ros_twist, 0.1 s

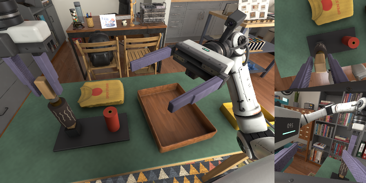R 322 -133 311, -16 98 -7, 99 16 4, 128. L 472 105 240, 0 0 -100, -26 -96 0, 42. Base. Head -22 43. Camera 147 -30 473, 68 -27 -69, -37 -93 0

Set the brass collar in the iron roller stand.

right_twist: {linear: {x: 0.000, y: 0.000, z: 0.000}, angular: {x: 0.00, y: 0.00, z: 0.00}}
right_gripper: {position: 0.128}
left_twist: {linear: {x: 0.000, y: 0.000, z: 0.000}, angular: {x: 0.00, y: 0.00, z: 0.00}}
left_gripper: {position: 0.002}
cmd_vel: {linear: {x: 0.000, y: 0.000}, angular: {z: 0.00}}
head: {pan: 0.00, tilt: 0.00}
